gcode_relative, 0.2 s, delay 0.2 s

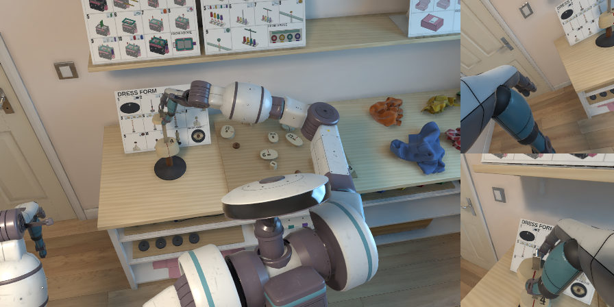R 880 96 1127, 11 50 -86, 99 -8 8, 30, tips 22 22 153, 22 90 155, 9 56 78. L 503 597 1106, 0 0 -100, -100 0 0, 119, tips 22 14 152, 30 -130 154, 6 -130 154. Base. Camera -305 301 2150, 63 -27 -73, -38 -92 1

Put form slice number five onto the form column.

T1 G91 G1 X-1.0 Y-0.3 Z-43.6 A0.0 B0.0 C0.0 S15.4
